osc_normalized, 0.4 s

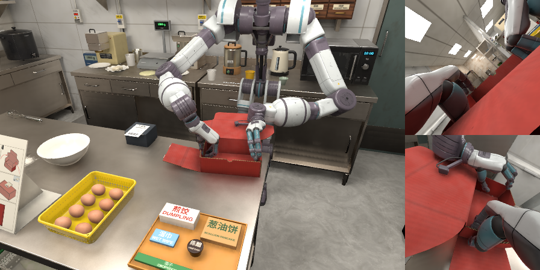R 710 -117 823, -14 -17 -98, 2 98 -18, 0, tips 19 45 153, 30 62 153, 6 66 152. L 739 108 872, 67 27 -69, -72 -1 -69, 68, tips 23 -13 153, 30 -101 155, 6 -101 155. Base. Camera 1638 207 1464, -82 -30 -49, -33 94 -2

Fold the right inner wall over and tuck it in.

[0.000, 0.000, 0.000, 0.000, 0.000, 0.000, 0.99, 0.000, 0.000, 0.000, 0.000, 0.000, 0.000, 0.000, 0.000, 0.000, 0.006, 0.015, -0.059, -0.042, 0.186, 0.078, 0.07, 0.007, -0.038, 0.001, 0.000, 0.037, -0.006, 0.000, 0.026, 0.000, 0.000, 0.000, 0.000]
